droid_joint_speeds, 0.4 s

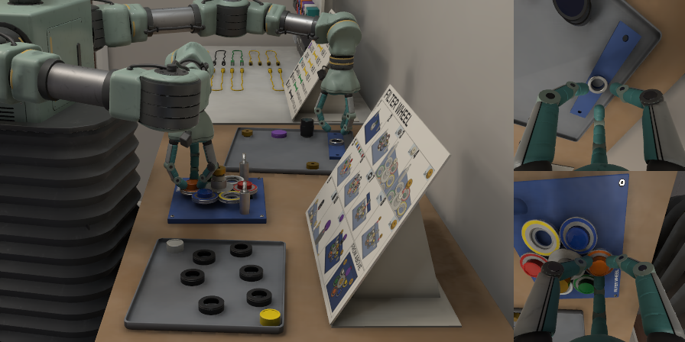R joints 86 15 -91 120 -130 109 91, 361 -3 47, 0 0 -100, -93 36 0, 24, tips 0 -20 146, 17 10 146, -18 10 146. L joints 93 40 -103 49 -112 100 44, 622 423 58, 0 0 -100, 40 92 0, 37, tips 0 27 147, 23 -13 146, -22 -13 146. Torso joints 338. Base. Camera 753 -1381 573, -17 93 -33, 98 19 1

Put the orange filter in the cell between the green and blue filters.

[0.01, -0.01, -0.01, -0.02, 0.01, 0.01, -0.01, 0.82, 0.000, -0.026, 0.010, 0.034, 0.018, 0.015, -0.034, 0.019, 0.015, 0.00, 0.00, 0.00, 0.00, 0.00, 0.00, 0.00, 0.74, 0.000, 0.000, 0.000, 0.000, 0.000, 0.000, 0.000, 0.000, 0.000, 0.000, 0.000, 0.000, 0.000]
